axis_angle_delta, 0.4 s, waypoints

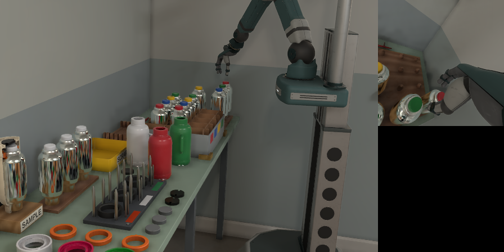R 395 -434 257, 1 -1 -100, 59 -81 1, 52, tips 15 13 125, 24 81 126, 7 80 125. Base. Camera 360 2149 689, 8 -96 -27, -100 -9 4

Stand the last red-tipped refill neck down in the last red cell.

position: -1.8 -5.8 -3.3; rotation: -0.05 0.03 -1.00 4.7; gripper: 5.2; thumb: 0.0 -0.1 0.0; index: 0.0 0.0 0.0; middle: 0.0 0.0 0.0
base: 0.0 0.0 0.0
